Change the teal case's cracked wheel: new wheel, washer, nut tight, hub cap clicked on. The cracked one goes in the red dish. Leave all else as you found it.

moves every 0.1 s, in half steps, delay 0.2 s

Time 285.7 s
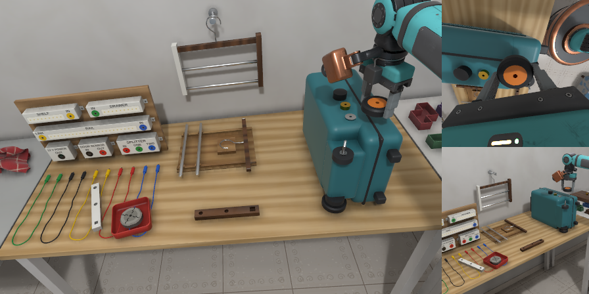C541 R579622406500600500539500408069

R409518432500462502500
R427520445500470502500
R451518463498480502500
R468516477
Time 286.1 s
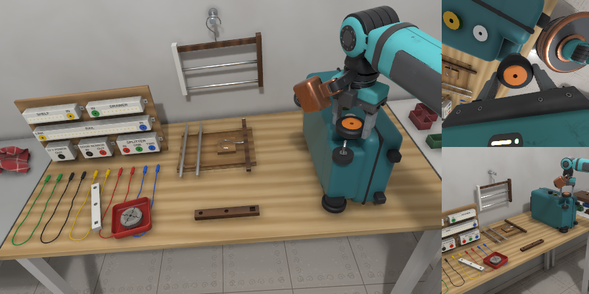C541 R561625392501600500564500423069

R484510490500496500500
hold
hold
hold
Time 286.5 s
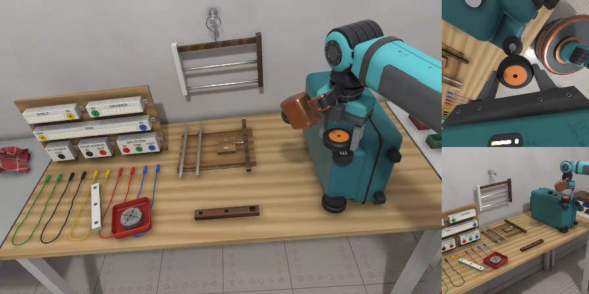C541 R554628387500600500570500429069

hold
hold
R502498498
R504498500
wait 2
R500498498
